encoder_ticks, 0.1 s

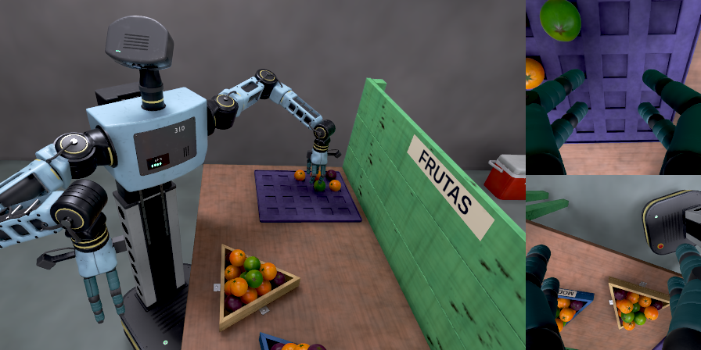R joints 66 70 -44 116 93 -115 -119, 402 -316 325, 0 0 -100, -96 29 0, 112, tips 19 -66 131, 19 66 131, -19 66 131, -19 -66 131. L joints 72 113 -93 103 -87 69 -50, 270 575 137, 0 -1 -100, 77 -64 1, 52, tips 19 34 131, 19 -34 131, -19 -34 131, -19 34 131. Torso joints 754. Base. Camera 891 -398 928, -56 59 -58, 68 73 8
2802,2843,1552,3370,3107,743,692,112,19,-66,131,19,66,131,-19,66,131,-19,-66,131,2866,3330,987,3224,1058,2833,1478,52,19,34,131,19,-34,131,-19,-34,131,-19,34,131,754,0,0,2048

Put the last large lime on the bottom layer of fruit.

2802,2842,1551,3370,3107,743,692,112,19,-66,131,19,66,131,-19,66,131,-19,-66,131,2872,3291,947,3055,1101,2809,1355,53,19,34,131,19,-34,131,-19,-35,131,-19,34,131,754,0,0,2048
